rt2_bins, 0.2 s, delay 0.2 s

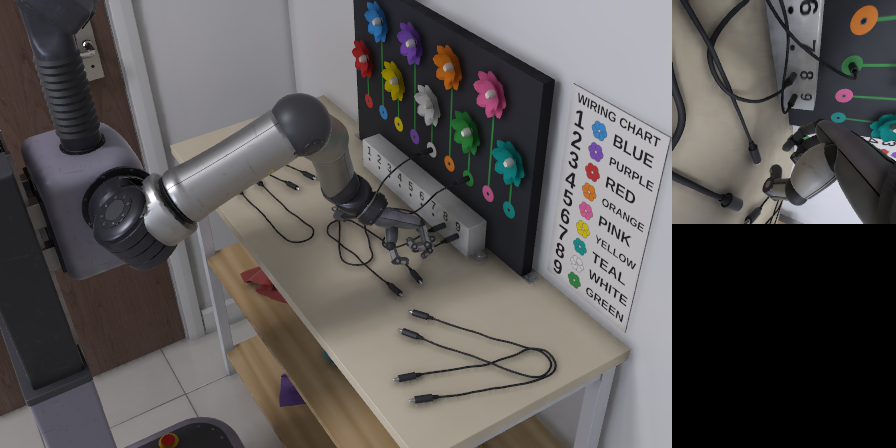R 534 -203 40, -7 -63 -78, 98 -17 5, 13, tips 14 21 91, 14 58 92, 6 37 62, -9 34 55. Base. Camera -104 -1130 1013, 36 70 -62, 87 -50 -6

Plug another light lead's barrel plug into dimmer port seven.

0 129 127 117 128 128 135 213 128 128 128 128 128 128 128 128 128 128 128 128 128 128 128
